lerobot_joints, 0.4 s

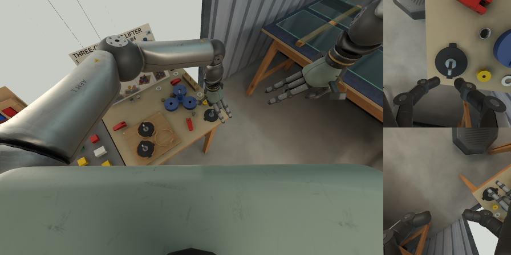R joints -19 129 17 127 -61 25 56, 411 -362 330, 0 0 -100, 0 100 0, 45, tips 0 -32 129, 23 101 131, 0 31 130, -23 101 131. L joints 82 -6 -104 62 -68 3 15, 529 -117 98, -3 -13 -99, 82 57 -10, 22, tips 0 21 145, 23 -103 129, 0 -19 147, -23 -102 129. Torso joints 884. Base. Camera 117 -5 728, 42 0 -91, -1 -100 0
{"right_j1.pos": -18.7, "right_j2.pos": 129.3, "right_j3.pos": 17.4, "right_j4.pos": 127.4, "right_j5.pos": -61.4, "right_j6.pos": 24.9, "right_j7.pos": 56.5, "right_grip.pos": 36, "right_thumb_x.pos": 0.0, "right_thumb_y.pos": -32.3, "right_thumb_z.pos": 129.1, "right_index_x.pos": 23.0, "right_index_y.pos": 100.6, "right_index_z.pos": 131.0, "right_middle_x.pos": 0.0, "right_middle_y.pos": 30.5, "right_middle_z.pos": 130.5, "right_ring_x.pos": -23.0, "right_ring_y.pos": 100.6, "right_ring_z.pos": 131.0, "left_j1.pos": 82.0, "left_j2.pos": -6.4, "left_j3.pos": -104.1, "left_j4.pos": 62.4, "left_j5.pos": -68.2, "left_j6.pos": 2.8, "left_j7.pos": 14.8, "left_grip.pos": 17, "left_thumb_x.pos": 0.0, "left_thumb_y.pos": 20.5, "left_thumb_z.pos": 145.2, "left_index_x.pos": 23.0, "left_index_y.pos": -102.5, "left_index_z.pos": 129.1, "left_middle_x.pos": 0.0, "left_middle_y.pos": -18.7, "left_middle_z.pos": 146.9, "left_ring_x.pos": -23.0, "left_ring_y.pos": -102.5, "left_ring_z.pos": 129.3, "t1.pos": 883.7, "forward.pos": 0.0, "left.pos": 0.0, "turn_left.pos": 0.0}

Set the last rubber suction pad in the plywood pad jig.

{"right_j1.pos": -18.7, "right_j2.pos": 129.2, "right_j3.pos": 17.3, "right_j4.pos": 127.3, "right_j5.pos": -61.4, "right_j6.pos": 25.0, "right_j7.pos": 56.4, "right_grip.pos": 36, "right_thumb_x.pos": 0.0, "right_thumb_y.pos": -31.9, "right_thumb_z.pos": 129.0, "right_index_x.pos": 23.0, "right_index_y.pos": 103.6, "right_index_z.pos": 128.1, "right_middle_x.pos": 0.0, "right_middle_y.pos": 30.8, "right_middle_z.pos": 130.6, "right_ring_x.pos": -23.0, "right_ring_y.pos": 103.6, "right_ring_z.pos": 128.1, "left_j1.pos": 80.2, "left_j2.pos": -7.9, "left_j3.pos": -105.2, "left_j4.pos": 59.1, "left_j5.pos": -66.6, "left_j6.pos": 2.0, "left_j7.pos": 14.4, "left_grip.pos": 17, "left_thumb_x.pos": 0.0, "left_thumb_y.pos": 20.8, "left_thumb_z.pos": 145.2, "left_index_x.pos": 23.0, "left_index_y.pos": -103.0, "left_index_z.pos": 129.4, "left_middle_x.pos": 0.0, "left_middle_y.pos": -18.9, "left_middle_z.pos": 146.9, "left_ring_x.pos": -23.0, "left_ring_y.pos": -102.5, "left_ring_z.pos": 129.5, "t1.pos": 883.7, "forward.pos": -0.1, "left.pos": 0.1, "turn_left.pos": 0.0}
